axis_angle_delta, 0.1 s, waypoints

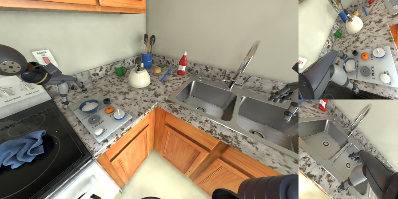R 252 -562 192, 0 1 -100, 71 -71 0, 96, tips 15 -12 123, 21 106 124, 4 106 125, -13 107 122, -28 104 102. L 562 188 173, 0 0 -100, -91 42 0, 96, tips 15 12 123, 23 -106 124, 6 -106 125, -10 -40 66, -21 -39 59. Base. Head -16 39. Camera 133 -25 447, 74 -22 -63, -28 -96 0

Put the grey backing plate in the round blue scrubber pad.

right position: -0.1 0.1 0.0; rotation: -0.45 -0.61 0.65 0.5
left position: -0.1 0.0 0.0; rotation: 0.24 -0.33 0.91 0.5; thumb: 0.0 0.0 0.0; index: 0.0 0.0 0.0; middle: 0.0 0.0 0.0; ring: 0.0 0.0 0.0; little: 0.1 0.1 0.0
base: 0.3 0.0 -1.4
head: 0.4 0.0
